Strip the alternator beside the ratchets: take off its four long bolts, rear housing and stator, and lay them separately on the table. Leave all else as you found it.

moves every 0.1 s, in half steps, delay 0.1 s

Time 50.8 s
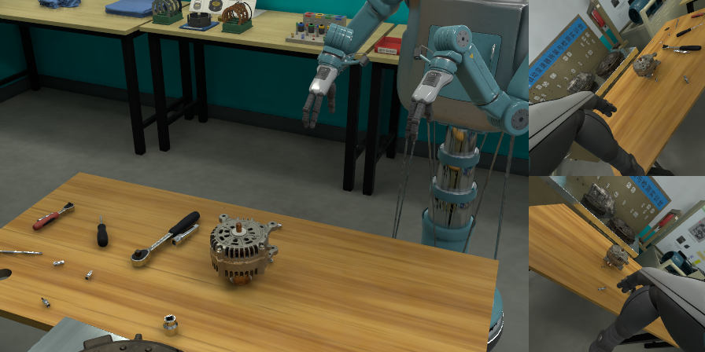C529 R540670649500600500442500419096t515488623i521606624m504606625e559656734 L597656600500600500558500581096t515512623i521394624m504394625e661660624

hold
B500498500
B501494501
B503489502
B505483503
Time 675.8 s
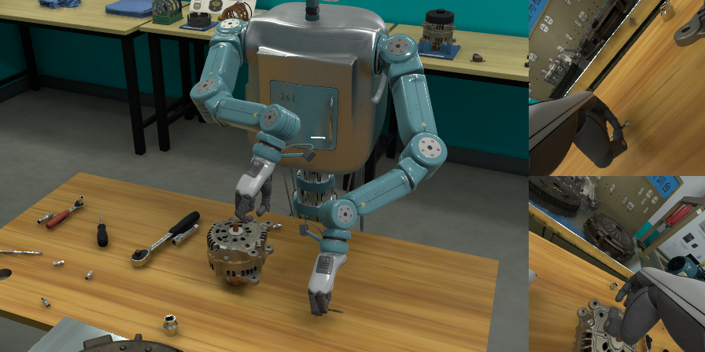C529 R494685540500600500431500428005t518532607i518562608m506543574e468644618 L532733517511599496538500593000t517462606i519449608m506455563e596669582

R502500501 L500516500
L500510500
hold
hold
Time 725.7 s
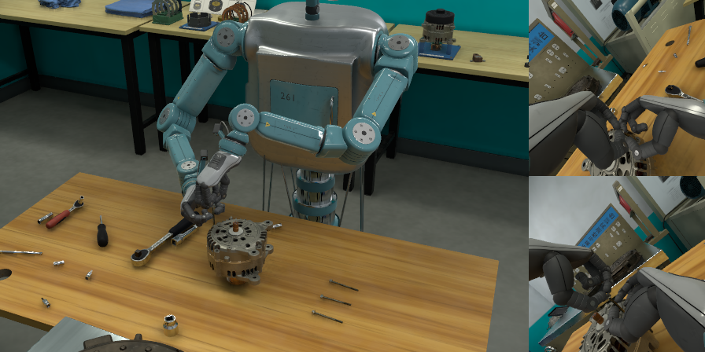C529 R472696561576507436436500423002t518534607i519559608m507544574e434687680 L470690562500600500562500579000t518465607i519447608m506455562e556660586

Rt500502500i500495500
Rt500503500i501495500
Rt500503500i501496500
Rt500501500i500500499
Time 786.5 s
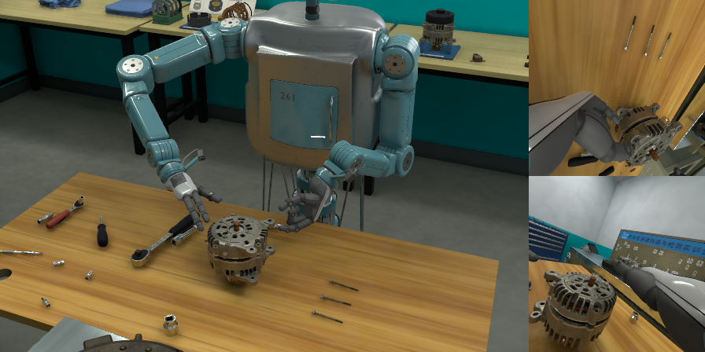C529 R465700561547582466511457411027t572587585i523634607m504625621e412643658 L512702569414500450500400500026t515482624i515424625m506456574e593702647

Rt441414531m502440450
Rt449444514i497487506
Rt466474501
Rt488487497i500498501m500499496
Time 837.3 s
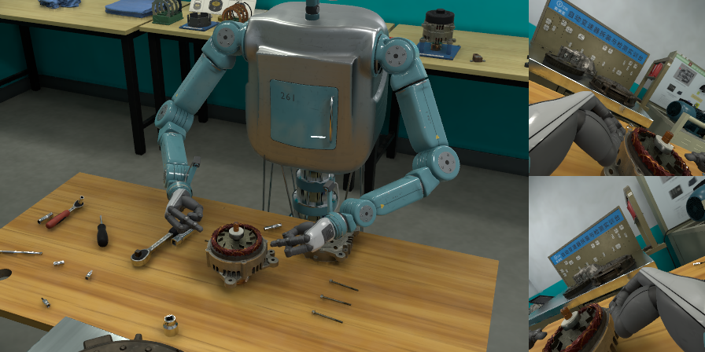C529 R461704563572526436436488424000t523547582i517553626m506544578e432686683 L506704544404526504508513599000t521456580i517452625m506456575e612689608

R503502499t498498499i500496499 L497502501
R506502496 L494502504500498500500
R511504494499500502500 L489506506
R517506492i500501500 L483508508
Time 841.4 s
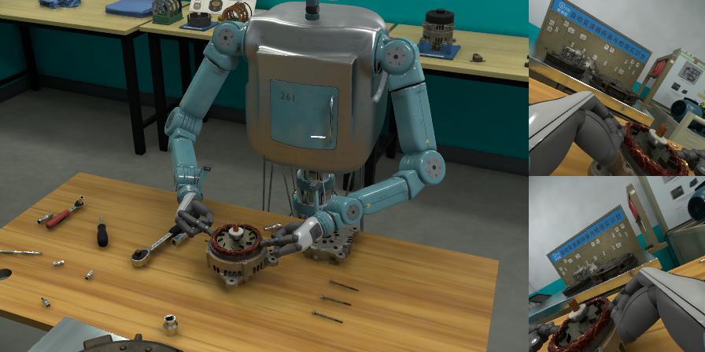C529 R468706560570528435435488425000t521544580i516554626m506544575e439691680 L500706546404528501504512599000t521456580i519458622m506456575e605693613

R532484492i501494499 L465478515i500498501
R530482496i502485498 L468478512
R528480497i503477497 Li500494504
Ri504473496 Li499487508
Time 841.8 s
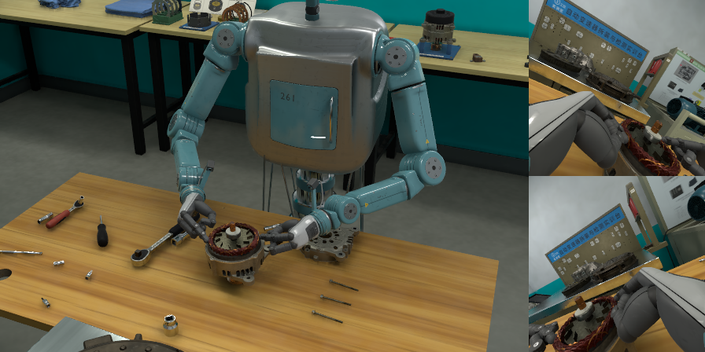C529 R469706558570529434434489425001t521544580i513576629m506544575e442692679 L498706548404528503507512599000t521458581i520472614m506456575e605693612

Ri505469495 Li499487509
Ri505467494 Li497481511
Ri505465493 Li495478511
R526484501i506465492 L478486505i493477511
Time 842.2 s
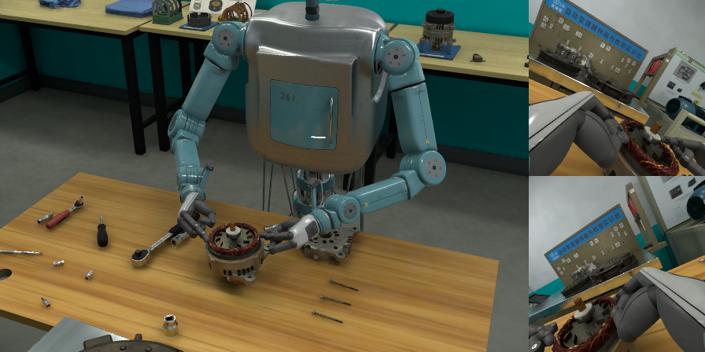C529 R469705558569529434434489426000t521544580i513573629m506544575e442692679 L498705548404528504507512599000t521458581i521471615m506456575e605692612

R521486503i506464491 L483490503i493479510
R514492504i505469490 L488498503i492473511
R514494504i505471490 L484504506i493478507
R510502502i504479490 L499508502i496490502
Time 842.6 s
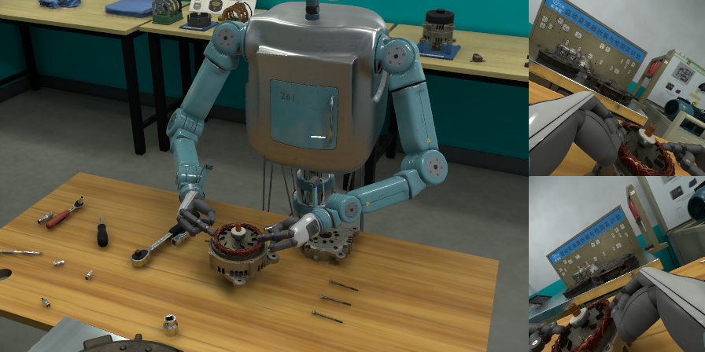C529 R468704559570527434435488425000t521544580i517548624m506544575e440691680 L498703548404527504507512599000t521456580i517453624m506456575e605692611

R509502495i503486491 L501512498i497494501
R505506494i503489493 L501514498
R506508496i502491495 L501514498i497495501
R506506496i501495497 L503516497
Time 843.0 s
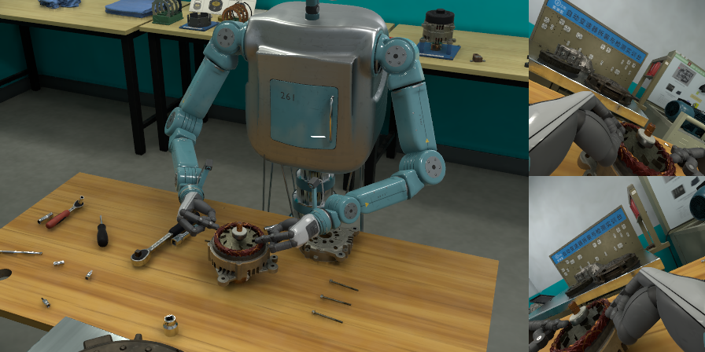C529 R469705560571526435436487424000t520542581i520532617m506544575e439690680 L498704548403526503507513599000t521456580i517449626m506456575e604693612

R506506496i501497499 L505516498i498497500
R504506495i501498499
Ri500499500 Li498499500
Ri500500501
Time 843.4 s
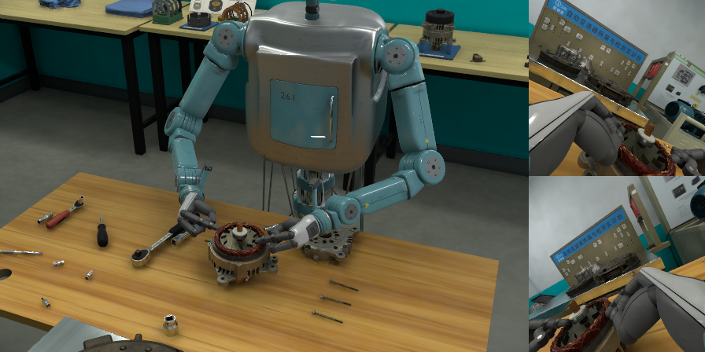C529 R469705560572526435436487424000t520542581i520535619m506544575e439690679 L498704548403525503507513599000t521456580i517448626m506456575e604693612

Rt500501500i500502500 Li498499500
Ri500502500 Li498500500
Rt501501500i499504502
Ri499507504 Li498499500
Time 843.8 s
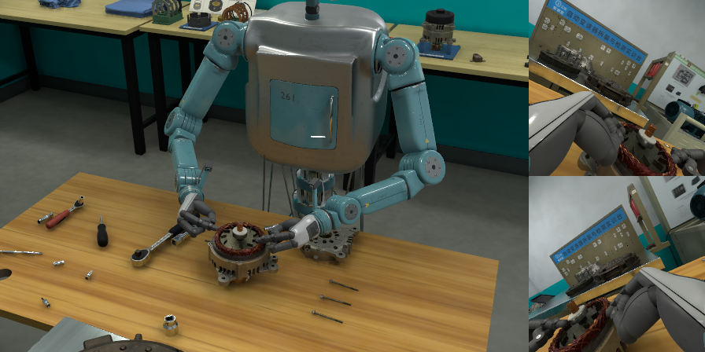C529 R469706560572526435436487424000t520543581i520535618m506544575e439690679 L498704548403525503507513599000t521456580i517451625m506456575e605693612

Ri498511506
Ri497511505
Ri497511504
Ri497510503 Li499501500
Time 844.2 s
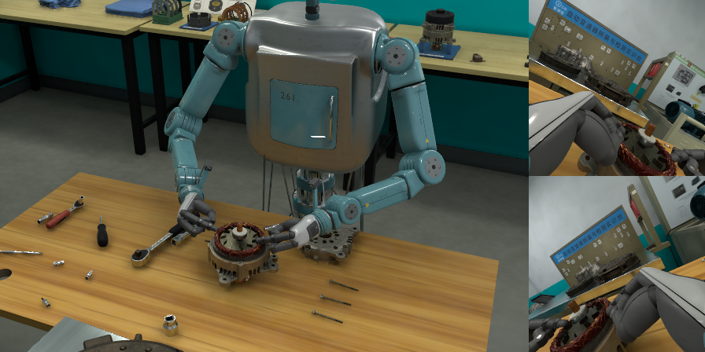C529 R469705560572526435436487424000t521543581i519540621m506544575e439690680 L498704548403525503506513599000t521456580i517450625m506456575e605693612

Ri497512504
Ri497511504 L500514500i499501500
R504504495i497510503 L500512500i499499500
R502504496i497509502 L501510498
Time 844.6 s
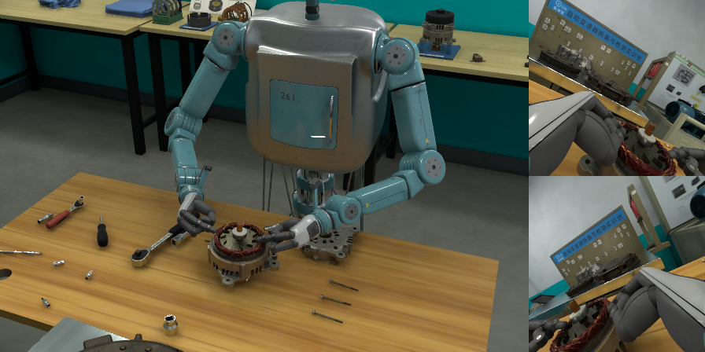C529 R469705560572526435436487424000t521544581i518546623m506544575e439690680 L498704548403525503506513599000t521456580i517453624m506456575e605693612

R498504499i497508502 L503506499i499498500
R493502501i499499500 L506500496i498496501
R487498505i500495499 L511492494
R478490514500504500500i501492498 L515484491498502495500i497493502
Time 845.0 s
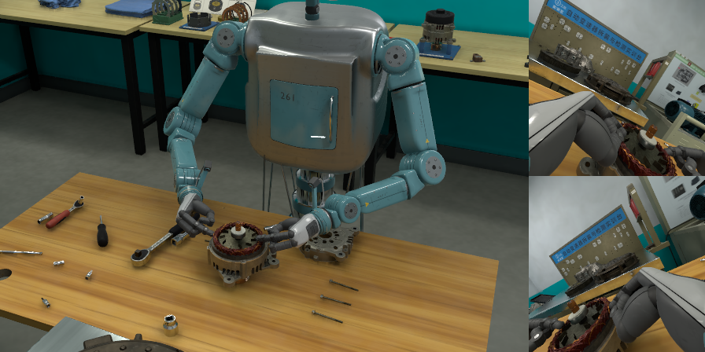C529 R468706560572526435436487424000t521544581i516553625m506544575e438690680 L498703548403526504507512599000t521456580i518455623m506456575e605693612

R469486525500508500500i500498500 L512478492493506490500i499498501
R460478541500514500500i500499500 L506474496491512485500
R456468555500522500500i500501501 L503476497489516480500
R455466561500526500500 L502476496485518476500i500502499
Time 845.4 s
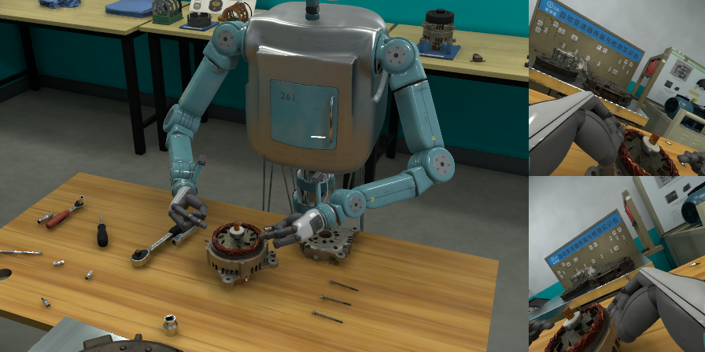C529 R462703565568526432432487428000t521544581i517548624m506544575e438690687 L500700547406532506512515598000t521456580i517450625m506456575e610688606

R458466560500526500500 L499478497484520473500
R465474548500520500500 L496478498484522471500i500501500
R477482531500514500500 L496478498484522471500i500503499
R489490515500508500500 L496480498483522470500i500502500
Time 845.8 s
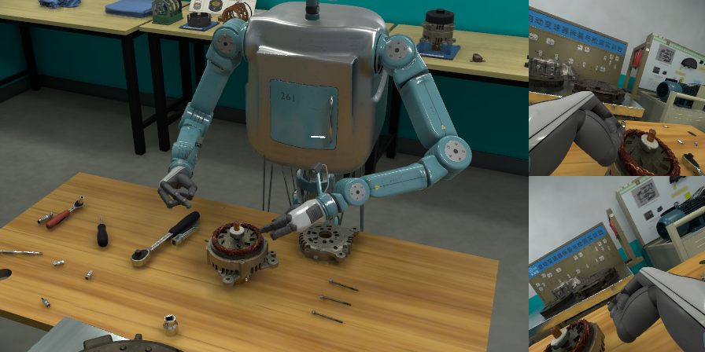C529 R452696577555527421421488440000t521544581i517548625m506544575e447695701 L500696547415551515529522593000t521456580i517451625m506456575e614673591

R496496505 L496480498483522470500i500500501
L496480500484520471500
R500502500 L493480501484520473500
L488482503484522473500
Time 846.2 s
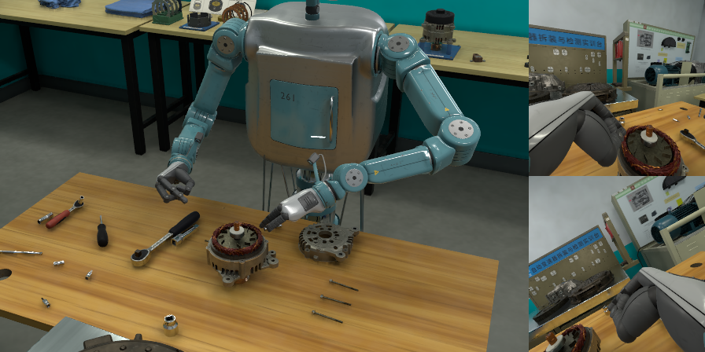C529 R451695579552527419419488443000t521544581i517548625m506544575e449695703 L500692547430569519547525584000t521456580i517453624m506456575e614655580

L482482505484522471500e461412465
L477486507483522470500e454416471
L474488510483522470500
L471490511484520471500
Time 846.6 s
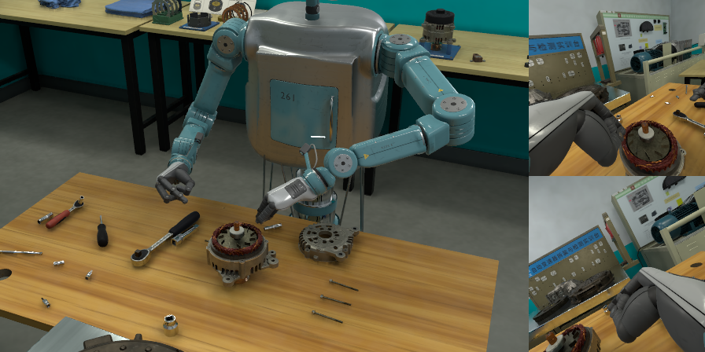C529 R451695579552527419419488443000t521544581i517548625m506544575e449695703 L497689548449584519565523573000t521456580i517452624m506456575e606638573

L468490512484520471500
L467492514483522470500
L467492514482522472500
L467492514484520473500
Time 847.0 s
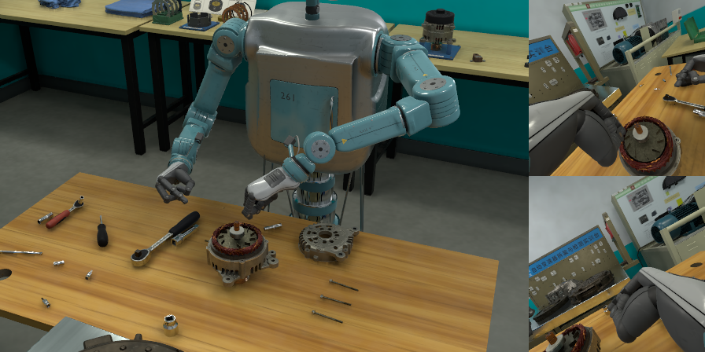C529 R451695579552527419419488443000t521544581i517548625m506544575e449695703 L492688550471595515579515559000t521456580i517452624m506456575e594627570

L468494512484520471500
L469492510485520474500
L474494510486518478500
L481496509490512484500
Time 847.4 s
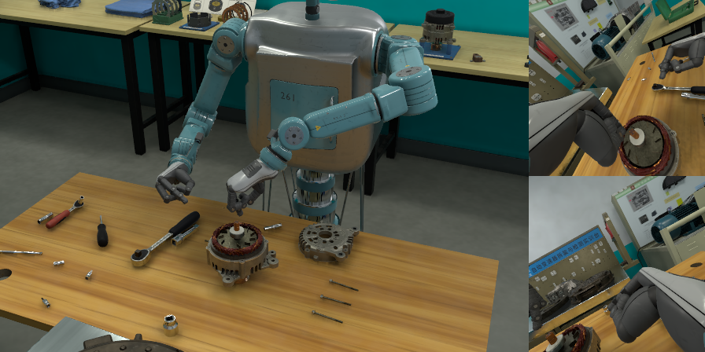C529 R451695579552527419419488443000t521544581i517548625m506544575e449695703 L486687552492600506589504545000t521456580i517452624m506456575e581621571

L489498506494508489500
L495498502496504494500
hold
L500500500
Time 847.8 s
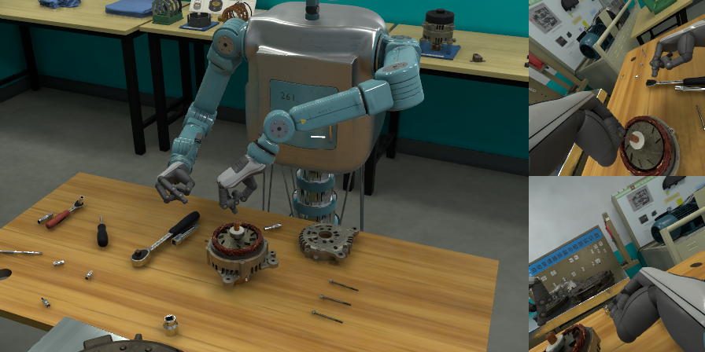C529 R451695579552527419419488443000t521544581i517548625m506544575e449695703 L483686553501600501592498539000t521456580i517452624m506456575e575619572

hold
Li500503500
Lt499500506i499493502m500500502
Lt496509528i498467504m499493517
Lt496535541i498439496m498462538
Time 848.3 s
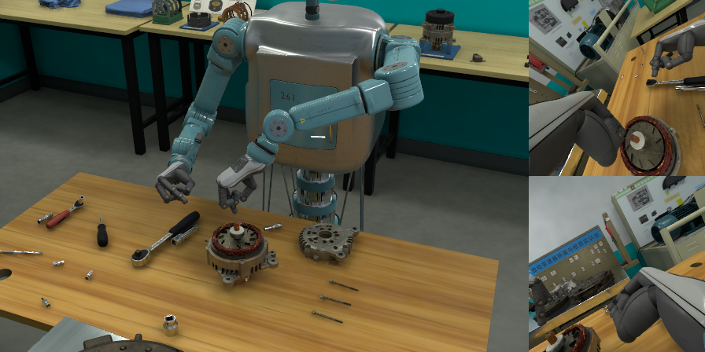C529 R451695579552527419419488443000t521544581i517548625m506544575e449695703 L483686553501600500592498539000t521456582i517451625m506456575e575619572

Lt496565528i502428483m498431534
Lt496569501i506446478m499422513
Lt499545488i505474483
Lt499522486i503492493m500479492
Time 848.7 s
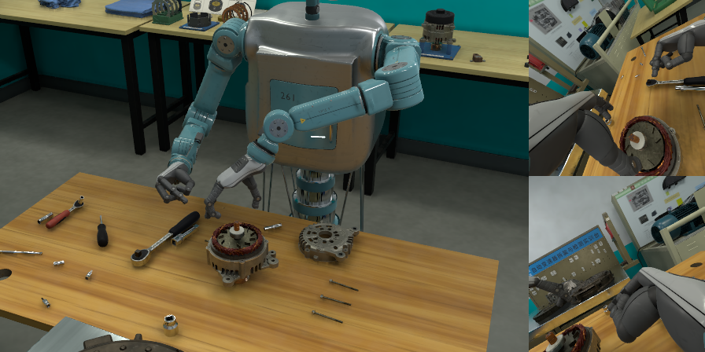C529 R451695579552527419419488443000t521544581i517548625m506544575e449695703 L483686553501600501592498539096t516514621i518380615m504393616e575619572

Li501497498m500494497
Lt499500500i501502502m500501501
L500506500t500495505i500506505m500503504
L499514502m500504504
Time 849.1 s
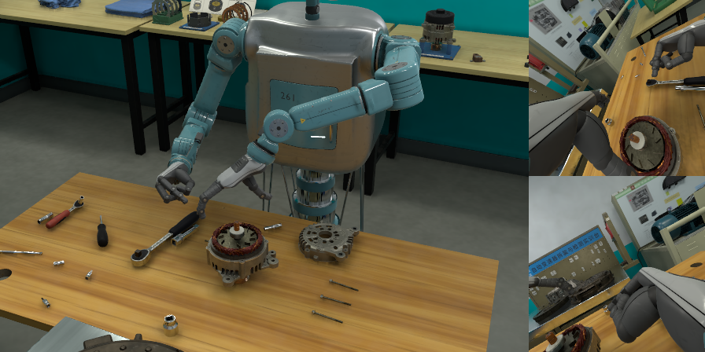C529 R451695579552527419419488443000t521544581i517548625m506544575e449695703 L483686553501600501592498539096t515535608i521371608m504371609e575619572

L501528503i500504503m500504504
L501538503499500502500t500494503i500505503m500502501e494514499
L501548503t500501498i500501500m500501501
L501552503t500498500i500503501m500502501
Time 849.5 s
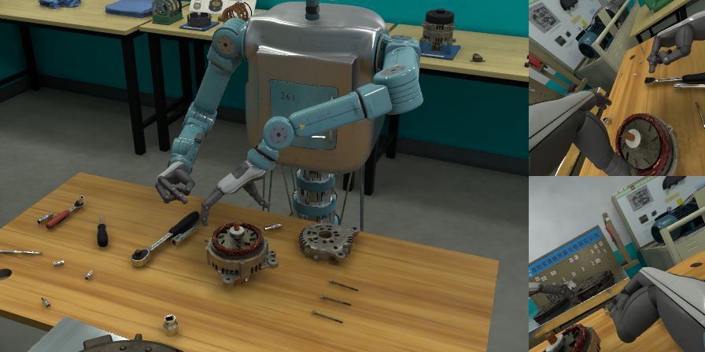C529 R451695579552527419419488443000t521544581i517548625m506544575e449695703 L484691553501600500592499539096t515529613i521378614m504376613e574621572

L501552503t500489506i500508504m500506503
L501546503499500502500t501479510i500515506m500510503
L501536503t500505497i500496498m500499500
L500526500t500511494
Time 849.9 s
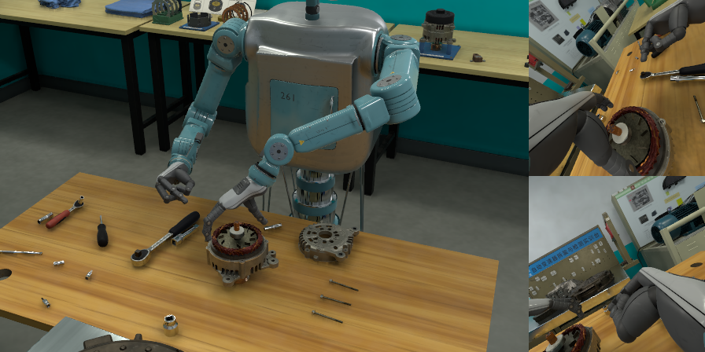C529 R451695579552527419419488443000t521544581i517548625m506544575e449695703 L484702554500600500592500539096t515519618i521387618m504381616e573627572

L500518500
L500510500
L500506500
hold
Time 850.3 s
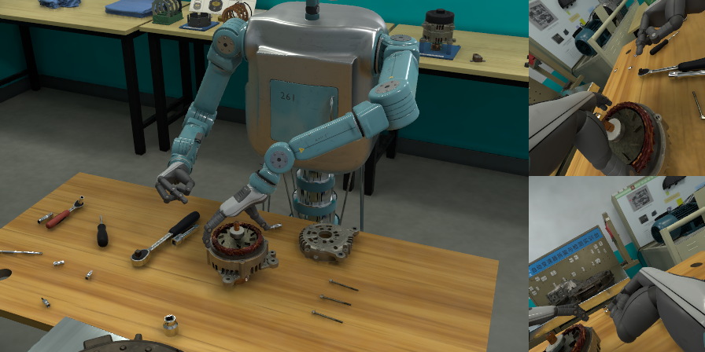C529 R451695579552527419419488443000t521544581i517548625m506544575e449695703 L484706554500600500592500539096t515529613i521378613m504377615e573630572

hold
hold
Lt500496502i500504503m500505503
Lt500496503m500505504
Li500504503m500505503
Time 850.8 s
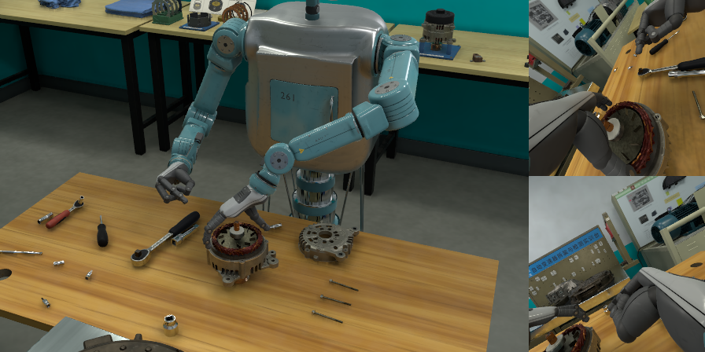C529 R451695579552527419419488443000t521544581i517548625m506544575e449695703 L484706554500600500592500539096t515528613i521380615m504380616e573630572

Li500504503m500505503
Lt500499500i500504503m500505503
Lt500498501i500505503m500504503
Lt500496502i500505503m500504503
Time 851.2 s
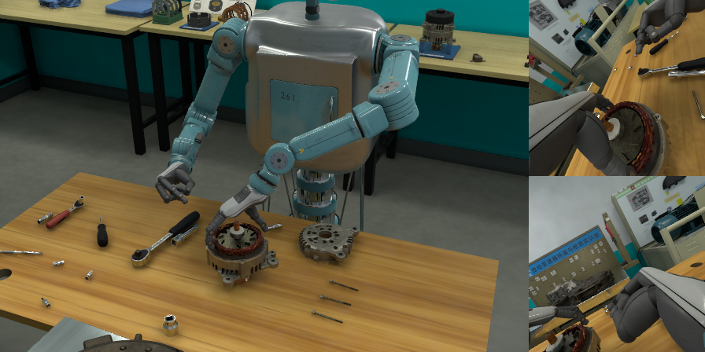C529 R451695579552527419419488443000t521544581i517548625m506544575e449695703 L484706554500600500592500539096t515525616i521385618m504386620e573630572

Lt500496503i500505503m500504503
Lt500496503i500499500m500505503
Lt500496502m501500500
Lt500497501i500505502m500503500
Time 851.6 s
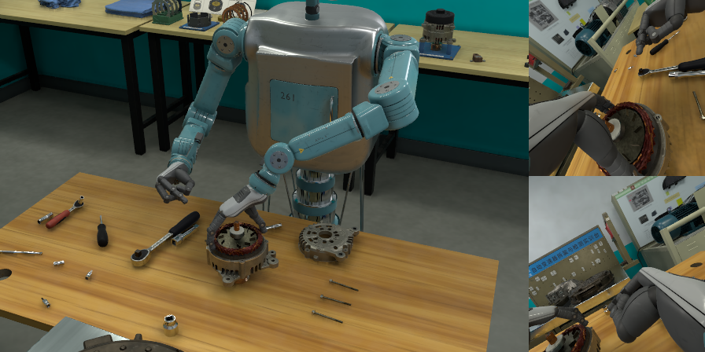C529 R451695579552527419419488443000t521544581i517548625m506544575e449695703 L484706554500600500592500539096t515521619i521386620m504389623e573630572

Lt501477506i500519506m500511502
Lt502457505i499533506m500520502
Lt503446503i499538505m500523502
hold
Lt502445501i499538505m501524502
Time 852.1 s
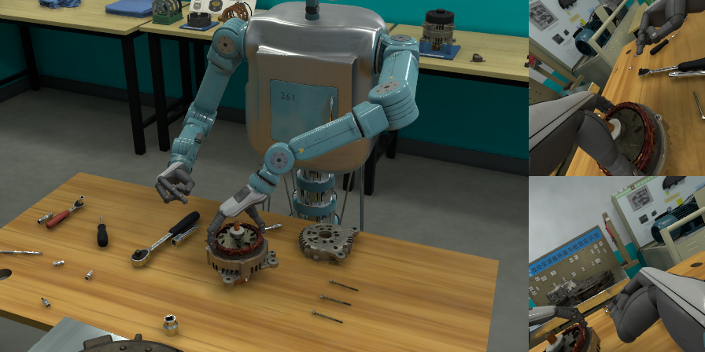C529 R451695579552527419419488443000t521544581i517548625m506544575e449695703 L484706554500600500592500539096t515518620i521390621m504390623e573630572

hold
hold
hold
hold
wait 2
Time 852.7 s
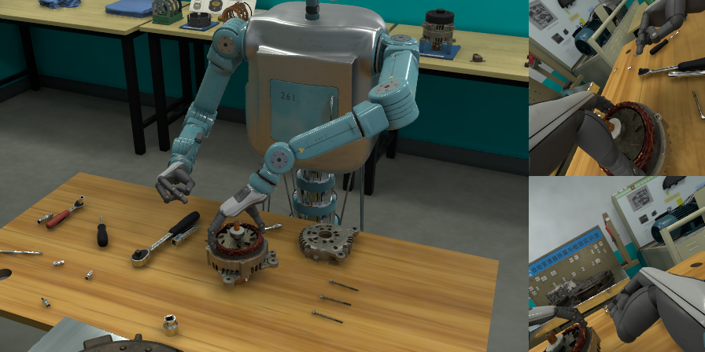C529 R451695579552527419419488443000t521544581i517548625m506544575e449695703 L484706554500600500592500539096t515516621i521389621m504389623e573630572

hold
hold
L499500502t501447500i499541506m501527502
L499498502
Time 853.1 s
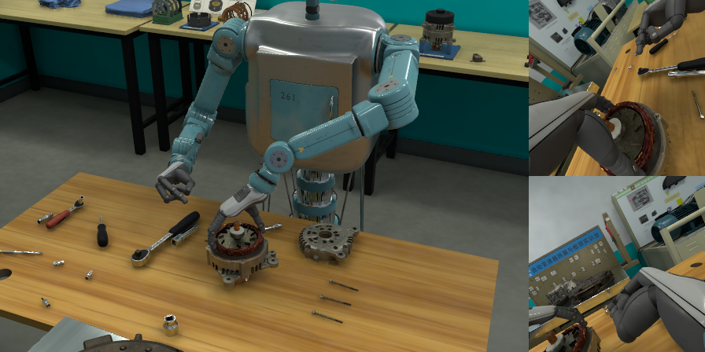C529 R451695579552527419419488443000t521544581i517548625m506544575e449695703 L484705554501600500592499539096t516516621i521388621m504389623e572629572

L497494501
L497490501
L497486501t500449500e503488499
L497482501
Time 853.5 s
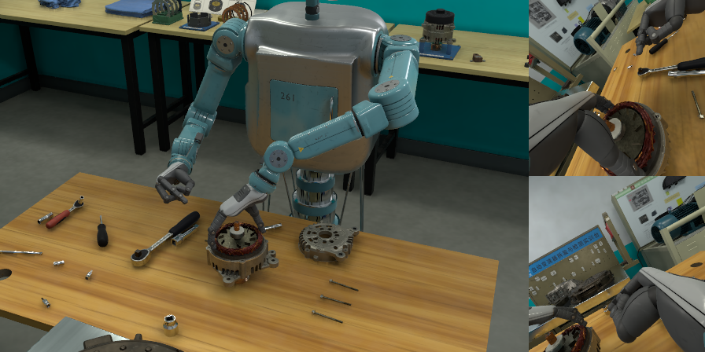C529 R451695579552527419419488443000t521544581i517548625m506544575e449695703 L484705554502600500592498539096t516516622i521387621m504388624e573629572

L497478501
L497476501
L497472501t502446499m501525502
L497468501
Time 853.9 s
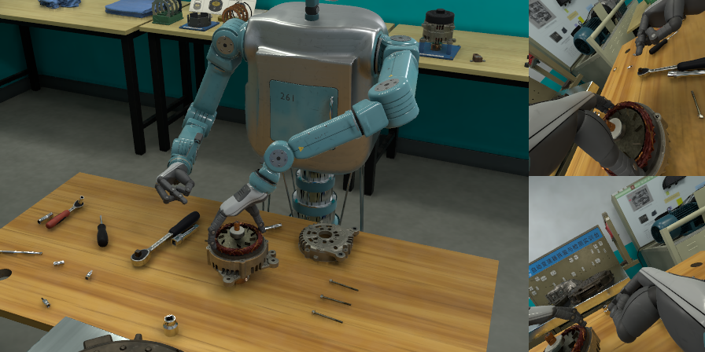C529 R451695578552527419419488443000t521544581i517548625m506544575e449695703 L484705554502600501592498539096t515515622i522387621m504388624e573628572

L496466500
L494468499
L504494502t502458493i499542497m500528497
Lt504452487i499544493m500527496
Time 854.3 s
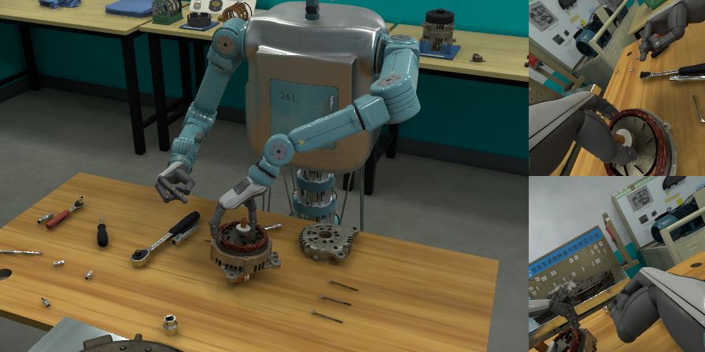C529 R451695579552527419419488443000t521544581i517548625m506544575e449695703 L484701554500600500592500539070t515489625i521404626m504404626e573626572

Lt504452486
Lt505449485i498540493m501523496
hold
L500500500500500500500
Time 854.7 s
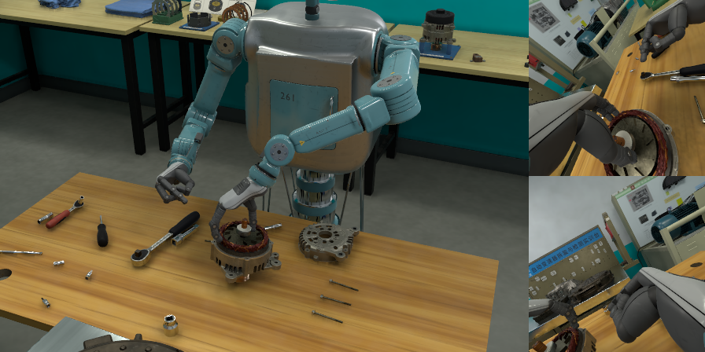C529 R451695579552527419419488443000t521544581i517548625m506544575e449695703 L483701554500600500592501539069t514491626i521408626m504407625e574626572

hold
Li499539494
hold
hold
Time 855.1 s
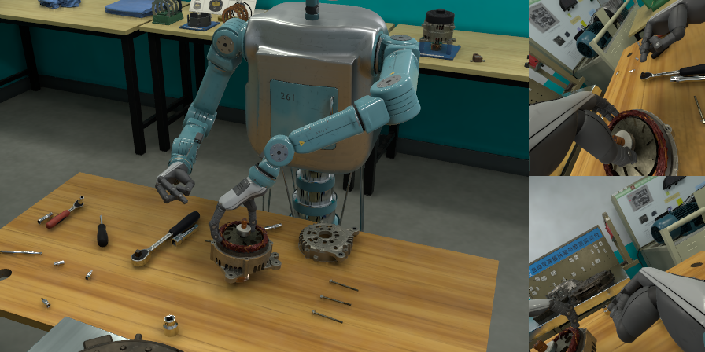C529 R451695579552527419419488443000t521544581i517548625m506544575e449695703 L483701554499600500592501539069t514492625i522408626m504407625e573627572

L504498502
Lt506449485
Lt507449485
hold
hold
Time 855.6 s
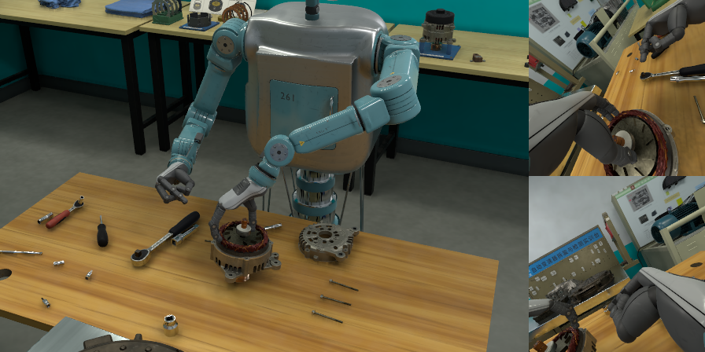C529 R451695579552527419419488443000t521544581i517548625m506544575e449695703 L483701554499600500592501538069t514492625i522408626m504407625e573627572

hold
L500500500500500500500m500522497
hold
hold
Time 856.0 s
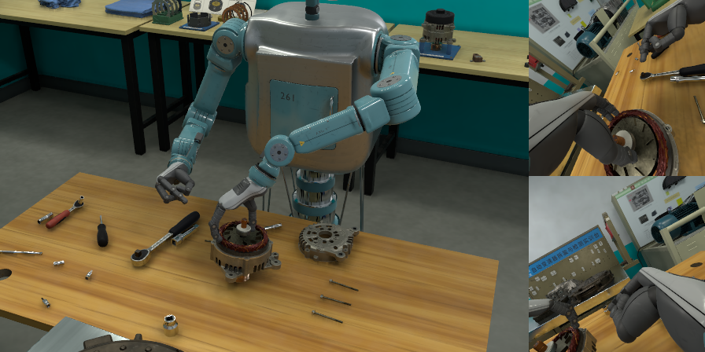C529 R451695579552527419419488443000t521544581i517548625m506544575e449695703 L483701554499600500592501538069t515492625i522408626m504407625e573627572

hold
Lt505453488i498536495m500520497
Lt502478498i499516500m500509499
Lt500501500i501500500m501500500
Lt500501500i501499500m501499500
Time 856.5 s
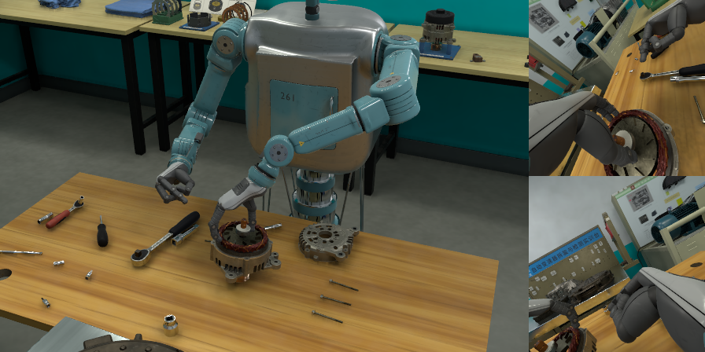C529 R451695579552527419419488443000t521544581i517548625m506544575e449695703 L483701554500600500592500538070t515492625i521407625m503407625e573627572

Lt500502500i500499500m500499500
Lt500502500i500499501m500499500
L504500502t500504499i500499500m500499500
Lt500511499i500492500m500493500
